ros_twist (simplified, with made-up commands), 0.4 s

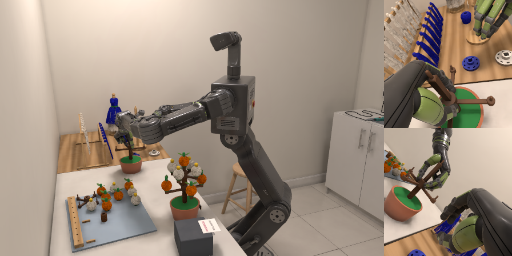R 554 -58 142, 27 56 -78, 18 77 61, 20, tips 15 29 124, 24 64 126, 7 65 125, -10 40 66, -22 39 60. L 532 128 141, -17 -26 -95, -84 54 1, 18, tips 15 -29 124, 24 -61 125, 6 -64 125, -10 -43 56, -22 -42 51. Base. Camera -263 1544 721, 29 -91 -29, -95 -30 -1

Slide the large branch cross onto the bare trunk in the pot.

right_twist: {linear: {x: 0.000, y: 0.000, z: 0.000}, angular: {x: 0.00, y: 0.00, z: 0.00}}
right_gripper: {position: 0.020}
right_thumb: {thumb_x: 0.000, thumb_y: 0.000, thumb_z: 0.000}
right_index: {index_x: 0.000, index_y: 0.000, index_z: 0.000}
right_middle: {middle_x: 0.000, middle_y: 0.000, middle_z: 0.000}
right_ring: {ring_x: 0.000, ring_y: 0.000, ring_z: 0.000}
right_little: {little_x: 0.000, little_y: 0.000, little_z: 0.000}
left_twist: {linear: {x: 0.001, y: -0.003, z: 0.005}, angular: {x: 0.00, y: 0.00, z: -0.02}}
left_gripper: {position: 0.020}
left_thumb: {thumb_x: -0.002, thumb_y: 0.044, thumb_z: 0.011}
left_index: {index_x: 0.003, index_y: -0.018, index_z: 0.004}
left_middle: {middle_x: 0.001, middle_y: -0.027, middle_z: 0.008}
left_ring: {ring_x: 0.000, ring_y: 0.000, ring_z: 0.000}
left_little: {little_x: 0.000, little_y: 0.000, little_z: 0.000}
cmd_vel: {linear: {x: 0.000, y: 0.000}, angular: {z: 0.000}}
